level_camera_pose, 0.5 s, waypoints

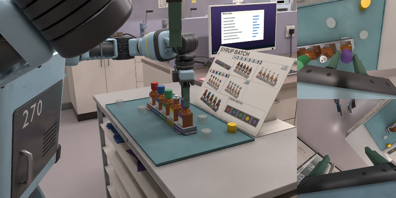R 49 56 554, 0 100 0, 9 0 100, 110. L 118 332 970, 0 100 -1, 2 -1 -100, 40. Base. Camera 457, -2 31 95, 100 5 0
R512514388500600500509500600110 L529583493500600499502499400040 B500500500

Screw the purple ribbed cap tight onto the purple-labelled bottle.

L529583492501600500491500400020
